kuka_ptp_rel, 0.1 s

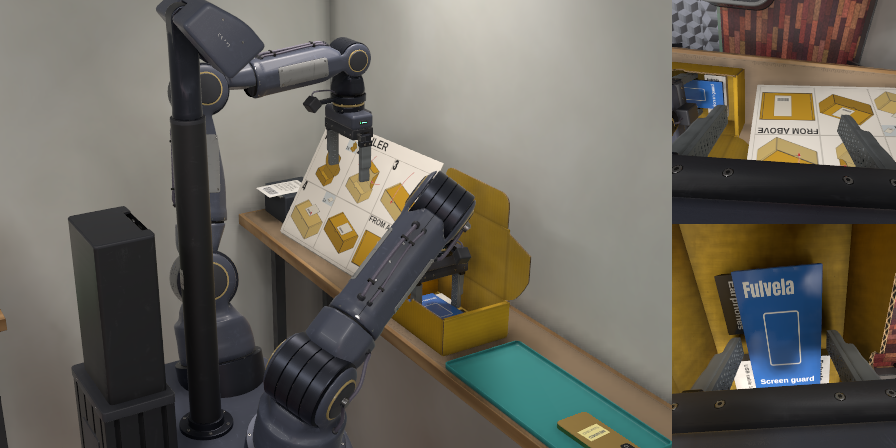R joints -25 60 20 68 -36 71 -36, 503 93 36, 0 0 -100, -100 0 0, 82. L joints -10 9 -8 77 -19 95 1, 426 304 277, 0 0 -100, 0 100 0, 110. Torso joints 457. Base. Camera -553 -1352 939, 46 80 -38, 87 -50 -1

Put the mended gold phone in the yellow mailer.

R: PTP_REL {A1 -0.33, A2 -0.81, A3 0.23, A4 -0.83, A5 0.47, A6 1.54, A7 -0.40}
